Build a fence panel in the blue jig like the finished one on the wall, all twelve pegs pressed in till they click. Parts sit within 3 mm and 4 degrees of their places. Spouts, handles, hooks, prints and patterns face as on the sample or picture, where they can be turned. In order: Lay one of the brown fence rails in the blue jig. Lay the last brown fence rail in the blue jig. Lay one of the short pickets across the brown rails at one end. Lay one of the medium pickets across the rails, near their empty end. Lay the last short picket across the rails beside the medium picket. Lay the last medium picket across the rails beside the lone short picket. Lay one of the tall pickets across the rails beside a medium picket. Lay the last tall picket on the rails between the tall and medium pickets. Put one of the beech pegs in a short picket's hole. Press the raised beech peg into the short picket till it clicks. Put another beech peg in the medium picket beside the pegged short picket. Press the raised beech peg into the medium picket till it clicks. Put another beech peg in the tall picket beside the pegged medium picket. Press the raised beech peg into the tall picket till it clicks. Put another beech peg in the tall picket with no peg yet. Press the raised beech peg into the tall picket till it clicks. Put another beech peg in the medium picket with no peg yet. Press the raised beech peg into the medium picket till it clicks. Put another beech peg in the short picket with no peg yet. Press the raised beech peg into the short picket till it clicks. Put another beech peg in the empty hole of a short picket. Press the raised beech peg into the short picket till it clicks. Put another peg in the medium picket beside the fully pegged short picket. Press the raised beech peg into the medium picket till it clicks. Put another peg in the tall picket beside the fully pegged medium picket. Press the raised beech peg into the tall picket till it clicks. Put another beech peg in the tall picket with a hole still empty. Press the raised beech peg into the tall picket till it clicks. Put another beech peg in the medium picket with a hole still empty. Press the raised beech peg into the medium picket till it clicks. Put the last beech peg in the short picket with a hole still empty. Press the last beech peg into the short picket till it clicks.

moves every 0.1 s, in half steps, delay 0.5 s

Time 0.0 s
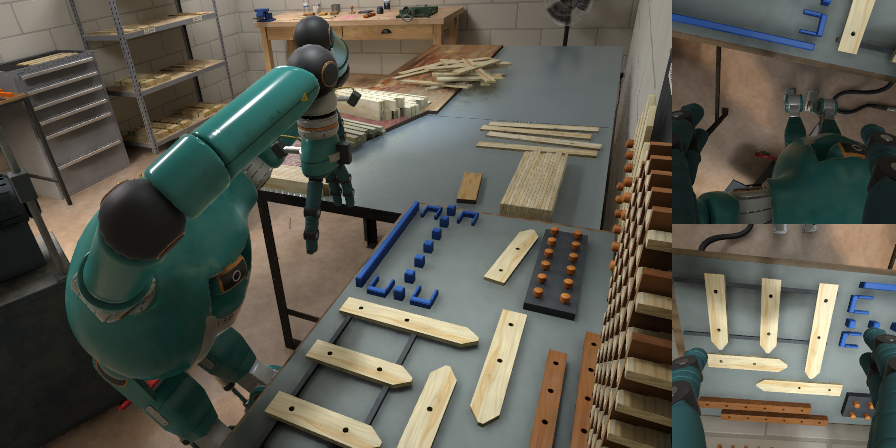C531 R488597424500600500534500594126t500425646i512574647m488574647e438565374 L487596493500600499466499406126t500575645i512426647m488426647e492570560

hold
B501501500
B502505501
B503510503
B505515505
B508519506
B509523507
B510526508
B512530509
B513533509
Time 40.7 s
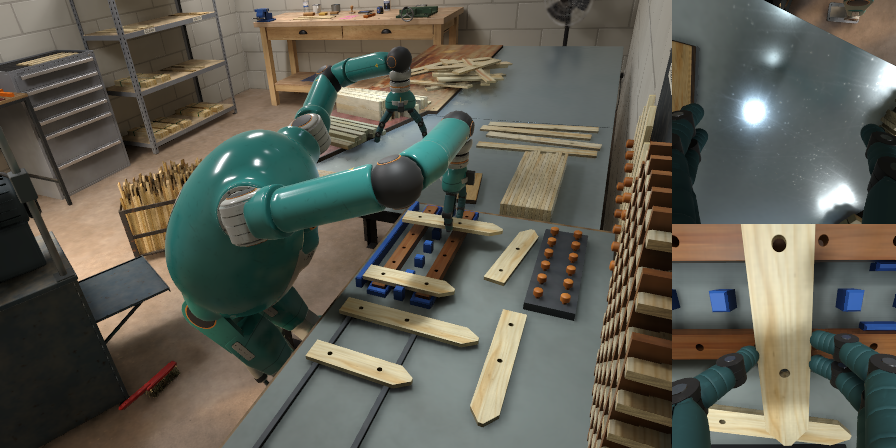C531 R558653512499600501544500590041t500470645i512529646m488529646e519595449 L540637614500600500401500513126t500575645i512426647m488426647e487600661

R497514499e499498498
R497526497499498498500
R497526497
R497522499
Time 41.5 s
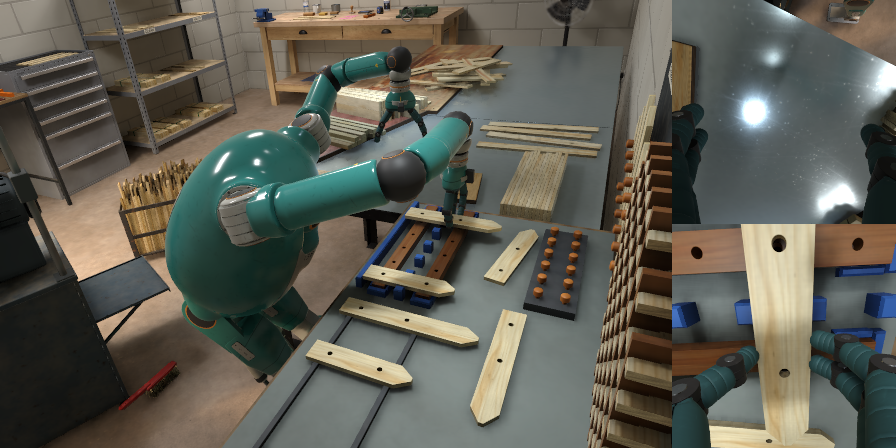C531 R560657519500600501546499589041t500470645i512529646m488529646e521596454 L540637614500600500401500513126t500575645i512426647m488426647e487600661

Rt500505499i500497499m500495499
R499498498t500499500i500499500m500499500
Rt500498500i500502500m500502500
R500496500t500498500i500502500m500502500
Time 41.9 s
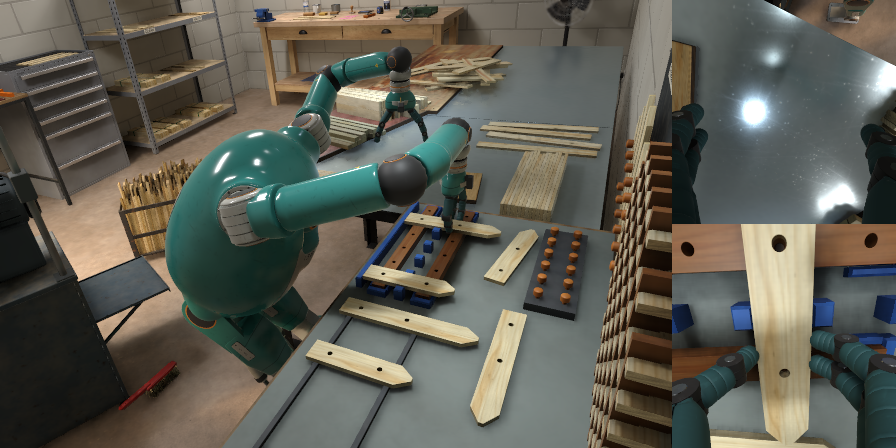C531 R560660519501600501546499589041t500470645i512529646m488529646e522598454 L540637614500600500401500513126t500575645i512426647m488426647e487600661

R500486500
R497474497
R487470477t500499500m500501500
R476474454t500496500i500503500m500504500
R464484430e469482426
R454492415e460484413
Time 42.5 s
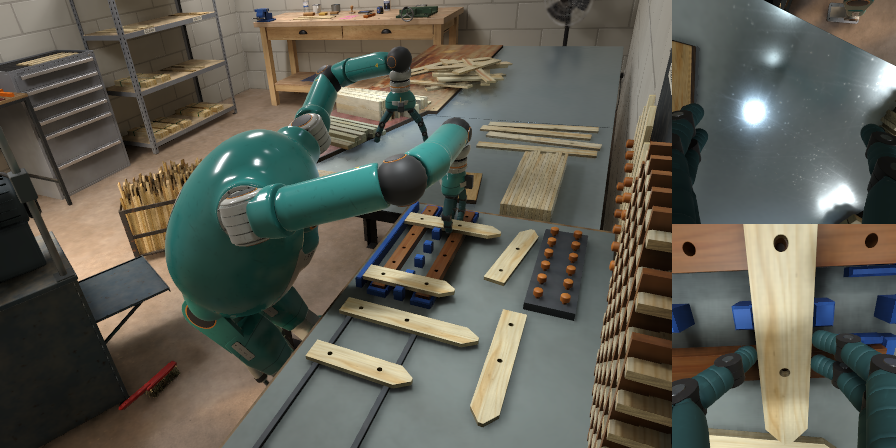C531 R560660518500600501546499589045t500468645i512531646m488531647e521598453 L540637614500600500401500513126t500575645i512426647m488426647e487600661

R451496407
R450500404
R451502407
R450500408e434498418
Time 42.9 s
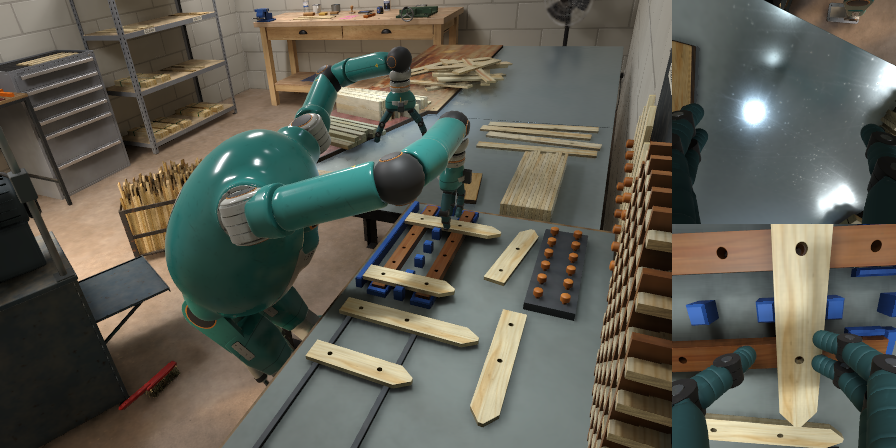C531 R557654513501600501546499589048t500467645i512532646m488532646e519595448 L540637614500600500401500513126t500575645i512426647m488426647e487600661

R449500406e424496420
R449500406
R450500408
R450500408
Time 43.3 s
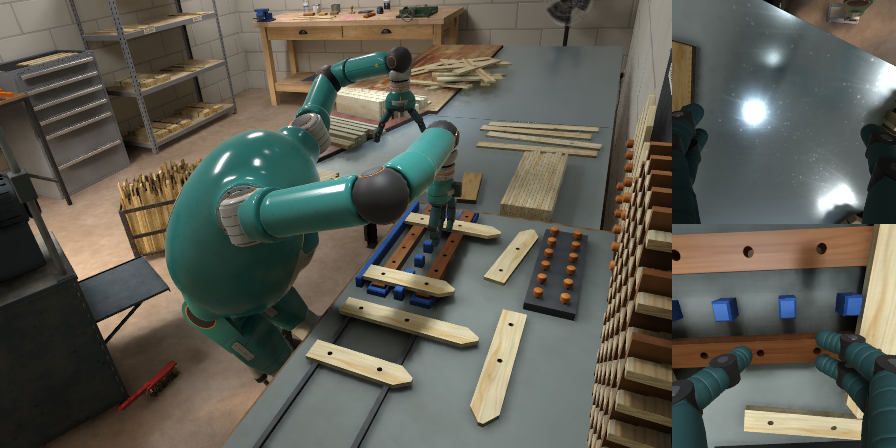C531 R547653494501600501546498589053t500464645i512534646m488535646e509593428 L540637614500600500401500513126t500575645i512426647m488426647e487600661

R451500405
R451500405
R451500405
R451500407
